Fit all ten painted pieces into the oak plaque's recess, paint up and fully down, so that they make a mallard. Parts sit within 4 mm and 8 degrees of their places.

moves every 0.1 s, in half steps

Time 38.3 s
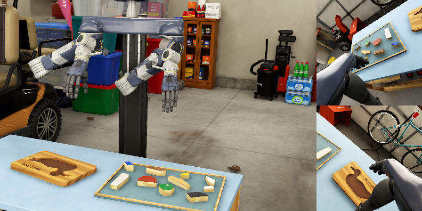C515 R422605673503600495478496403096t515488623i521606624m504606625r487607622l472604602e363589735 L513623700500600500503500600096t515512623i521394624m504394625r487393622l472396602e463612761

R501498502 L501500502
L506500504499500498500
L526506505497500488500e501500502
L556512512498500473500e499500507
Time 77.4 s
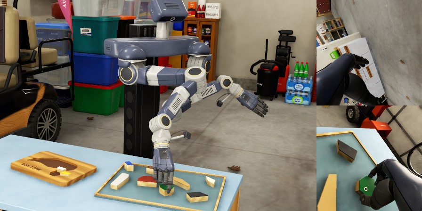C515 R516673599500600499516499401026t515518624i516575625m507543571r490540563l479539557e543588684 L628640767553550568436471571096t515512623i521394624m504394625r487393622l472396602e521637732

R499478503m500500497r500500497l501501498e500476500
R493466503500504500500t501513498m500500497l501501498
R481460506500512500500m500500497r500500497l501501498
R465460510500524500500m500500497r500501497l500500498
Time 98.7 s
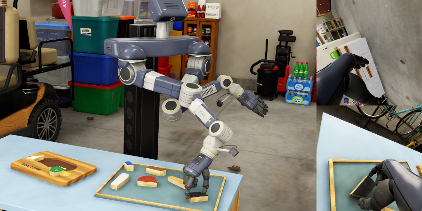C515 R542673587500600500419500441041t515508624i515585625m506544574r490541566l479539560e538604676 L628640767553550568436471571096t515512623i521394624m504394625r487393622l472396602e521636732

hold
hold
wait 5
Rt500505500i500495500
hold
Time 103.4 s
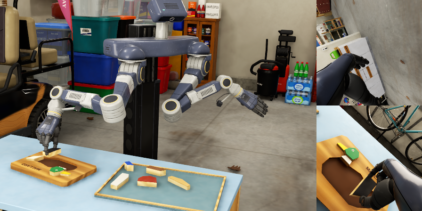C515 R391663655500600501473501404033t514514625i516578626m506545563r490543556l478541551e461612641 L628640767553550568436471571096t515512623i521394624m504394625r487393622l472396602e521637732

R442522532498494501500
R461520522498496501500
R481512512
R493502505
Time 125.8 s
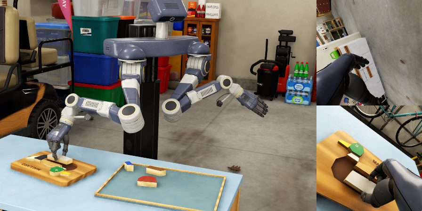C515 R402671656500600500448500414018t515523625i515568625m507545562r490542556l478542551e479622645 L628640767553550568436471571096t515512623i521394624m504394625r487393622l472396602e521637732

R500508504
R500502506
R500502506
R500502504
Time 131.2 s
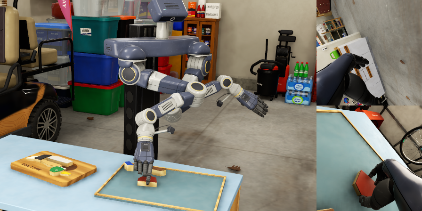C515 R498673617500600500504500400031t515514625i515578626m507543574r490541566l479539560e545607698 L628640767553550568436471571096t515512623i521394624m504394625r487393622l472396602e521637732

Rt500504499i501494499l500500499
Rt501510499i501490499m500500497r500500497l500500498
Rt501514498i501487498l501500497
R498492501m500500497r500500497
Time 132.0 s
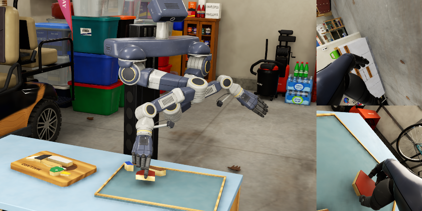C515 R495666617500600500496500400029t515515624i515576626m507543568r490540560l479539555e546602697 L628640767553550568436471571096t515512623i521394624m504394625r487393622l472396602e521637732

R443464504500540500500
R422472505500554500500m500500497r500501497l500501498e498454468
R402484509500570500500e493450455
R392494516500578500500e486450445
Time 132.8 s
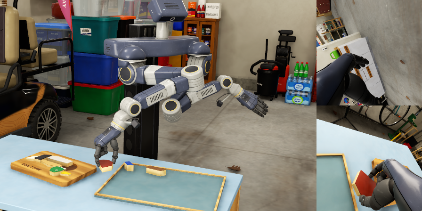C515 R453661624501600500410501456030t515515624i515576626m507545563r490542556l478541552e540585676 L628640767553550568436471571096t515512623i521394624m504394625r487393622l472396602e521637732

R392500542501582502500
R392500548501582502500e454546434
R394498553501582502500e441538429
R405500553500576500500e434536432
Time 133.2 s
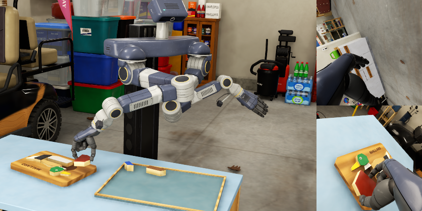C515 R430661634500600500401500516030t515515624i515576626m507545562r490542556l478542551e529593661 L628640767553550568436471571096t515512623i521394624m504394625r487393622l472396602e521637732

R421506549500564500500e436530442
R441512541501550502500e444528458
R460516529499534503500e459524473
R477512518498518501500
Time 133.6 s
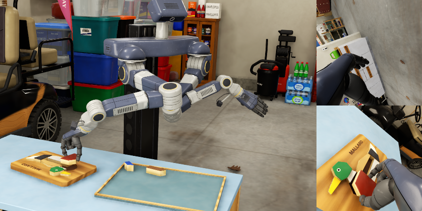C515 R418664641500600500411500546030t515515624i515576626m507545562r490542556l478542551e517599651 L628640767553550568436471571096t515512623i521394624m504394625r487393622l472396602e521636732

R490506508500506500500
R499500503
hold
hold
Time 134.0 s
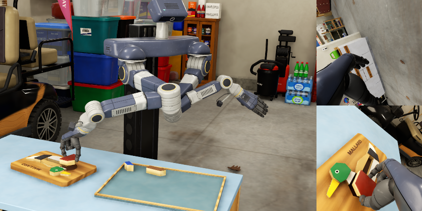C515 R417665642500600500413500549030t515515624i515576626m507545562r490542556l478542551e515600650 L628640767553550568436471571096t515512623i521394624m504394625r487393622l472396602e521637732

R501508504
R500516504497502499500
R499514503
R499510503
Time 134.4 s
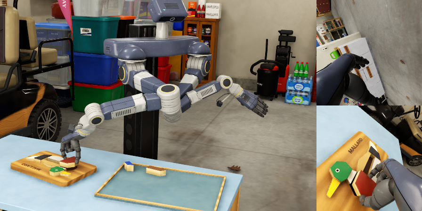C515 R417668642500600500413500549030t515515624i515576626m507545562r490542556l478542551e515601650 L628640767553550568436471571096t515512623i521394624m504394625r487393622l472396602e521637732

R496510501500498500500
R494512500500496500500
R494510502
R499508503
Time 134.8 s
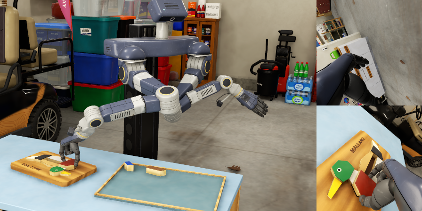C515 R416671642500600500412500548030t515515624i515576626m507545562r490542556l478542551e514603650 L628640767553550568436471571096t515512623i521394624m504394625r487393622l472396602e521637732

R501510502
R503512501500502500500
hold
R501500502
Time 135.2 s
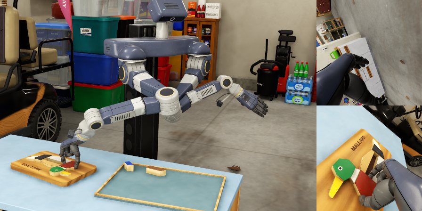C515 R417673642500600500413500549030t515515624i515576626m507545562r490542556l478542551e514605650 L628640767553550568436471571096t515512623i521394624m504394625r487393622l472396602e521637732

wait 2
Rt501507499i500493499
R501498502t501500500i500499500
Rt500498500i500502500
R501496502t500497500i501503500
R499490503t500497500i501504500e501488497
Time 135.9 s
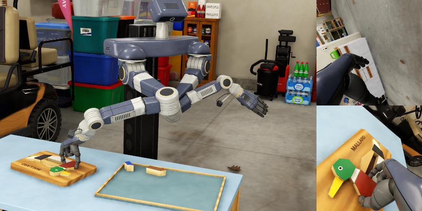C515 R417672642500600500413500549034t516513624i515578626m507545562r490542556l478542551e514604650 L628640767553550568436471571096t515512623i521394624m504394625r487393622l472396602e521637732

R501482502t500496500i500505500m500499503r500499502l500499501
R510474494500494500500t500499500m500499506r500498506l501497503
R524466480500486500500i499502500r500499505l500499504
R542462466500474500500m500500506r500499503l500499503
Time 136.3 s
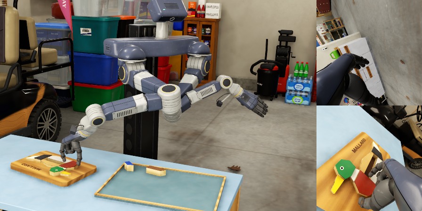C515 R419667639500600500410500544038t516511624i515583626m507544567r490541560l478540554e517601651 L628640767553550568436471571096t515512623i521394624m504394625r487393622l472396602e521636732

R559464455500464500500t499500500m500500506r500500502l500499505e554470537
R582474446500452500500r500500502e564468552
R598484443500444500500m500499503r500500502l501499504e567476566
R608492452498440501500r500500502l501500502e568478578
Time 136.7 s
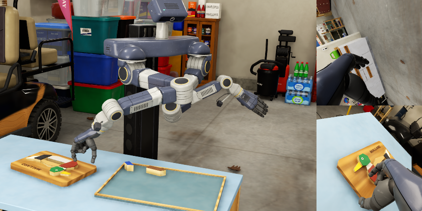C515 R433662629500600500401500516038t515511624i515583626m507544573r490541563l478539558e530595662 L628640767553550568436471571096t515512623i521394624m504394625r487393622l472396602e521637732

R612496468500438500500r500500502
R614498484500438500500r500500502
R615500497499438498500r500500502e548466593
R617498511499438498500e540460598
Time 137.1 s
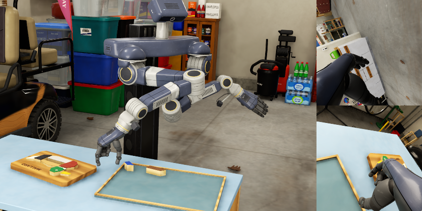C515 R461661623500600500407500464037t515511624i515583626m507543574r490541565l479539560e543589682 L628640767553550568436471571096t515512623i521394624m504394625r487393622l472396602e521636732

R620498525500438500500e533458609
R624502540500438500500e525458621
R623506554499440498500e514462626
R608516558499448498500e503478613
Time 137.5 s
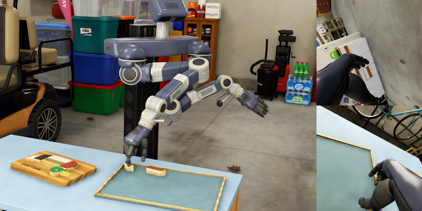C515 R489662631500600500433500426037t515511624i515583626m507543574r490541566l479539560e548580708 L628640767553550568436471571096t515512623i521394624m504394625r487393622l472396602e521636732

R588524553500458500500e495494595
R564526541500470500500e492502566
R542520528502480499500e494508543
R519512516e497504520
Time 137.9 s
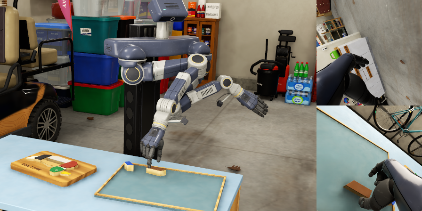C515 R503666640499600500452499412037t515511624i515583626m507543574r490541566l479539560e547580725 L629640767553550568436471571096t515512623i521394624m504394625r487393622l472396602e521636732

R504504505499498498500
R500500500499500498500
hold
hold
R498498501
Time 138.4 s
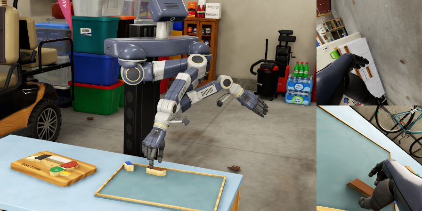C515 R505667641500600500454500411037t515511624i515583626m507543574r490541566l479539560e547581726 L629640767553550568436471571096t515512623i521394624m504394625r487393622l472396602e521636732

hold
hold
R497500499
hold
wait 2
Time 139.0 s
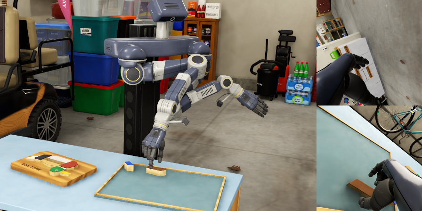C515 R504667640500600500454500411037t515511624i515583626m507543574r490541566l479539560e547581725 L629640767553550568436471571096t515512623i521394624m504394625r487393622l472396602e521636732

R499506503t500508500i500492500
R499514503t500512500i500489500
R499516503t500511500i500488500
R498516501t501501500i501497500
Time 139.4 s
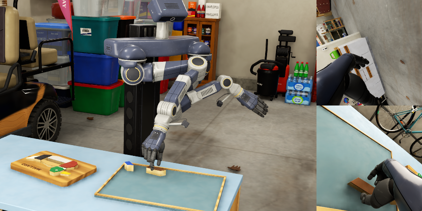C515 R504670641500600500454500411021t515521624i515572626m507543574r490541566l479539560e547583725 L629640767553550568436471571096t515512623i521394624m504394625r487393622l472396602e521636732

R498514501t501505499i501493499m500500499r500500499l500500499
R498508501t500503500i500497500m500500501r500499500l500501500
R498504501l500500501
Rt499500500i500498500r500500501l500500501
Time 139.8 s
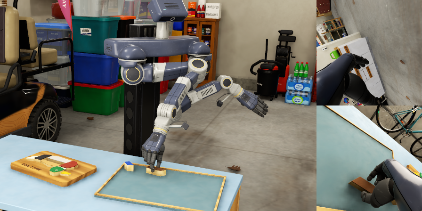C515 R504672640500600500454500411017t515524624i515569626m507543574r490540566l479539559e547585725 L629640767553550568436471571096t515512623i521394624m504394625r487393622l472396602e521636732

Rt500501500i500500499
Ri500500499
Rt500503500i500496500
Rt500509500i500492500
Rt500503500i500499500m500500499r500500499l500500499
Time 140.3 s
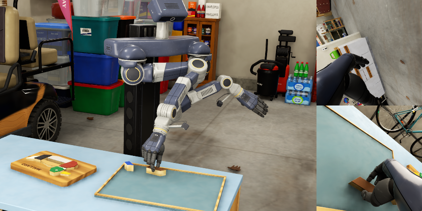C515 R504672640500600500454500411012t515527624i515565625m507543575r490540566l479539560e547585725 L629640767553550568436471571096t515512623i521394624m504394625r487393622l472396602e521636732

Rt501508498i501494498m500500498r500500498l500500498
Rt501511497i502490497m500500497r500500497l501500497
Rt501511497i502489497m500500497r500500497
R498496501i501489497m500500497r500500497l501501497
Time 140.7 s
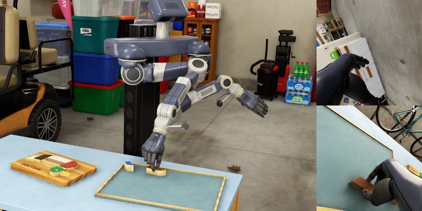C515 R504672640500600500454500411008t515530624i516564625m507543571r490540563l479539557e547585725 L629640767553550568436471571096t515512623i521394624m504394625r487393622l472396602e521636732

R498484501t501511497m500500497r500500497
R498472501m500500497r500500497l501500498
R487464494500508500500m500500497r500500497l500500498
R473462487500520500500
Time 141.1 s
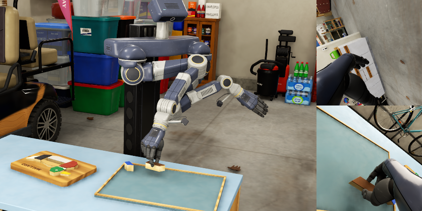C515 R503667640500600500452500412008t515530624i515563625m507543568r490540560l479540555e547581724 L629640767553550568436471571096t515512623i521394624m504394625r487393622l472396602e521636732

R452464476500536500500m500500497r500501497l500500498
R433468467500548500500
R413478460500564500500m500500497l500501498
R397490458500578500500e501554396
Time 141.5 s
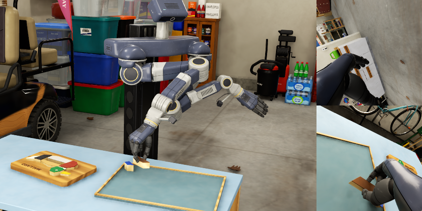C515 R487660632500600500419500441008t515530624i515563625m507543565r491541557l479540552e548582712 L629640767553550568436471571096t515512623i521394624m504394625r487393622l472396602e521636732

R390496462500584500500m500501498r499501499e490552379
R390498469500586500500e478550375
R394500478498586501500r499501499l500501499e466540378
R397500485498584501500e451532378
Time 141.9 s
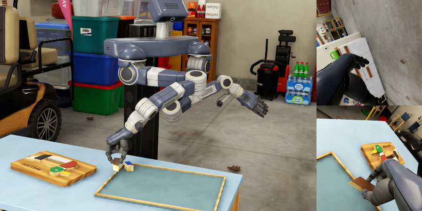C515 R463660625500600500400500502009t515530624i515563625m507544563r490542556l478541551e544592685 L628640767553550568436471571096t515512623i521394624m504394625r487393622l472396602e521637732

R400498493500584500500e435524377
R402498498500584500500e426518385
R405500506498584501500e414516394
R406500514498584501500e399508399
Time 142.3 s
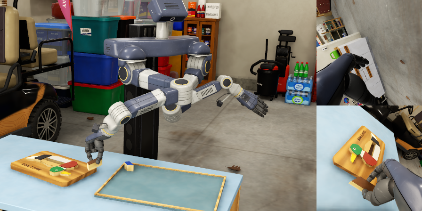C515 R442660625500600500421500562009t515530624i515563625m507544563r490542556l478542551e528596660 L628640767553550568436471571096t515512623i521394624m504394625r487393622l472396602e521637732

R408498524500584500500e390502409
R411498531500584500500e384498422
R414498539500584500500e376494434
R417498544498584501500e371496447
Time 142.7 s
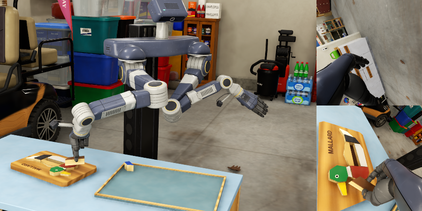C515 R423660632500600501474499597009t515530624i515563625m507544563r490542556l478542551e502596642 L628640767553550568436471571096t515512623i521394624m504394625r487393622l472396602e521637732

R418498553498584501500e370496462
R423498559497582499500e367494474
R435502559499572498500e385494488
R447508551500558500500e404500498
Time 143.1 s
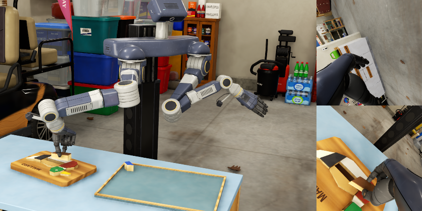C515 R407661644500600500532499595009t515530624i515563625m507544563r490542556l478542551e475595636 L628640767553550568436471571096t515512623i521394624m504394625r487393622l472396602e521637732

R464514538498542501500
R478516526498528501500
R491510515
hold
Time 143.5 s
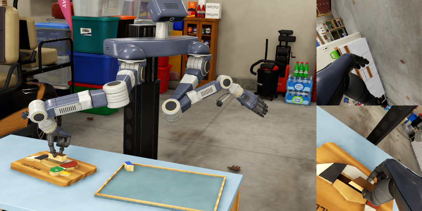C515 R402664648500600500548500588009t515530624i515563625m507544563r490542556l478542551e464596637 L628640767553550568436471571096t515512623i521394624m504394625r487393622l472396602e521637732

R501498502500500500500
hold
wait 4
R501500504
hold
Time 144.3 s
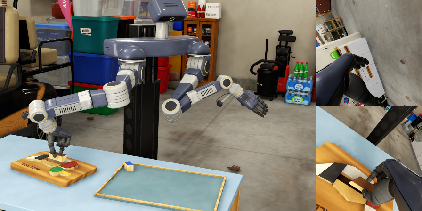C515 R403664648500600500548500588009t515530624i515563625m507544563r490542556l478542551e464596637 L628640767553550568436471571096t515512623i521394624m504394625r487393622l472396602e521637732

hold
hold
R501504502
R503508501
R503510503498502501500
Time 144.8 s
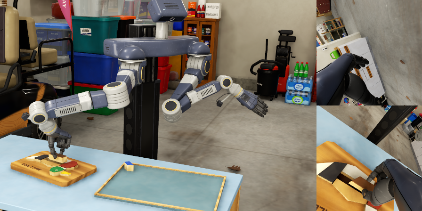C515 R403665648500600500548500588009t515530624i515563625m507544563r490542556l478542551e464597637 L628640767553550568436471571096t515512623i521394624m504394625r487393622l472396602e521637732

R501510502t500511497m500501499r500501500
R501512502
R499512503
R499514503
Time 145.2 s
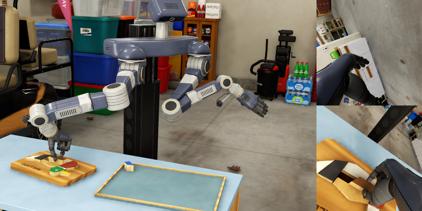C515 R403668648500600499549501587009t515530624i515563625m507545562r490543556l478542551e464598637 L628640767553550568436471571096t515512623i521394624m504394625r487393622l472396602e521637732

R501514502
R503508501
R503504501
hold
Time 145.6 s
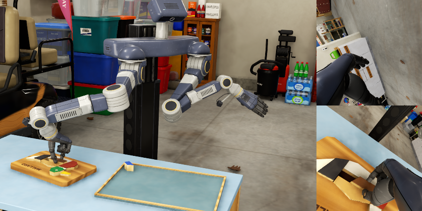C515 R403670648500600499549501587009t515530624i515563625m507545562r490543556l478542551e464600638 L628640767553550568436471571096t515512623i521394624m504394625r487393622l472396602e521637732

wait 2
Rt500506499i501495499
R501496502t499500500i500499500
Rt500498500i500501500
R501496504t500497500i500503500
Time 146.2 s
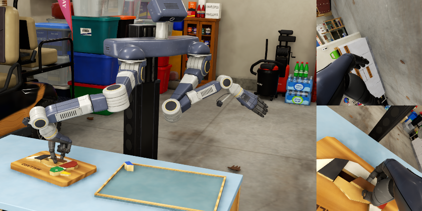C515 R403670648500600499549501587012t514528624i515565625m507545562r490543556l478542551e464600638 L628640767553550568436471571096t515512623i521394624m504394625r487393622l472396602e521637732

R501490504e499490498
R501482502500498500500e501484497
R504472494500492500500t500498500m500499505r500499502l500498504
R510466487500482500500i500501500m500498507r500498506l500499503
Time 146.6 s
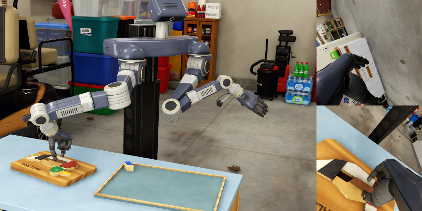C515 R404666647500600499545501589014t514526624i515567625m507544565r490542557l478541553e465597637 L628640767553550568436471571096t515512623i521394624m504394625r487393622l472396602e521637732

R516466476500468500500m499499508r500499504l501498506
R524470469500456500500i500501500m499500507r500499503l501500503
R536482462500442500500t501499500m500500502r500500502l500500503e578496501
R546492458500430500500m500500502l500500502e596502509
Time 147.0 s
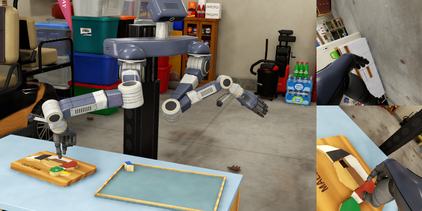C515 R410661639500600499508501600016t515525624i515569625m506544572r490541562l478540557e478596637 L628640767553550568436471571096t515512623i521394624m504394625r487393622l472396602e521637732

R553498461500424500500m500500502r500500502e609506519
R558500468501422502500r500500502e613504528
R562500477501422502500m500500502r500500502l501500501
R565498485500424500500r500500502
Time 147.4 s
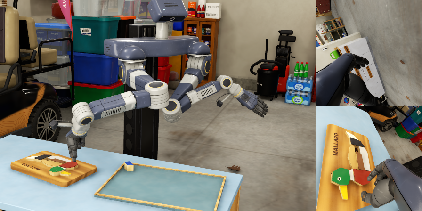C515 R423661632500600500451500587016t515525624i515569625m506543574r490541564l479540559e503597643 L628640767553550568436471571096t515512623i521394624m504394625r487393622l472396602e521637732

R569496494500424500500e612502565
R574498501500424500500l500499501e611496578
R579498509500424500500e606494591
R583498518500424500500e597484601
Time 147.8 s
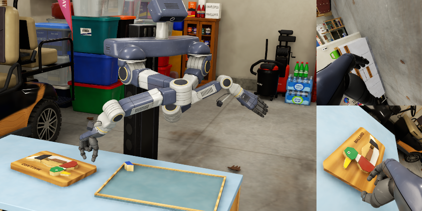C515 R440661632500600500411500545016t515525624i515569625m506543574r490541565l479539560e527597659 L628640767553550568436471571096t515512623i521394624m504394625r487393622l472396602e521637732

R588498525500422500500r500500501e590480617
R593500532500422500500e577474626
R596502541500424500500e564464638
R597506547500426500500e548462645
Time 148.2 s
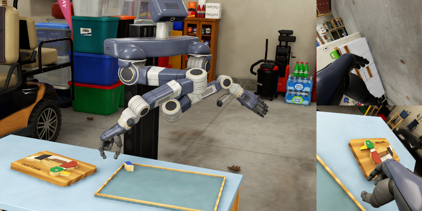C515 R458661639501600500400501495016t515525624i515569625m506543574r490541566l478539560e544590687 L628640767553550568436471571096t515512623i521394624m504394625r487393622l472396602e521637732

R586514547500434500500e529470631
R571522542500446500500e513478607
R551524531500462500500e505486576
R534522521500476500500e500496548
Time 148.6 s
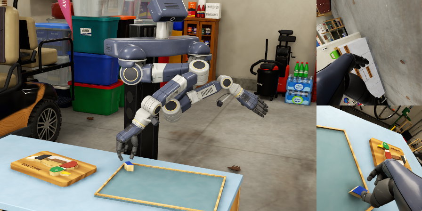C515 R475666648500600500411500454016t515525624i515569625m506543574r490541566l478539560e548585711 L629640767553550568436471571096t515512623i521394624m504394625r487393622l472396602e521637732

R517512510e501496523
Re499498503
R498500501500500500500
hold
hold
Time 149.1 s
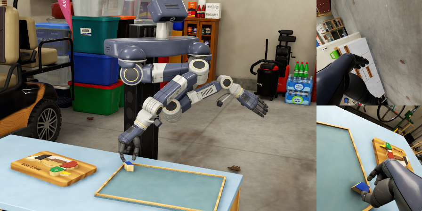C515 R476667649500600500413500451016t515525624i515569625m506543574r490541566l478539560e548585714 L628640767553550568436471571096t515512623i521394624m504394625r487393622l472396602e521637732

R499506503
R500512500499500498500
R500516500
R499516503
